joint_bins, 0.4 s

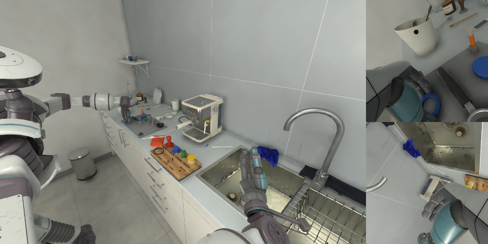R joints 115 91 -111 89 25 54 -117, 681 -590 325, 52 48 70, 47 53 -71, 36, tips 21 30 153, 34 86 155, 9 86 155. L joints 88 70 -78 94 47 -95 114, 672 626 26, 0 0 -100, -2 -100 0, 53, tips 21 -19 154, 34 -93 155, 9 -92 155. Torso joints 488. Base. Camera 217 -811 696, 55 71 -45, 77 -63 -5

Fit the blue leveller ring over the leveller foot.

128 128 128 128 128 128 128 77 128 128 128 128 128 128 128 128 128 126 132 131 115 128 139 114 79 129 126 127 128 129 127 128 128 127 128 128 128 128
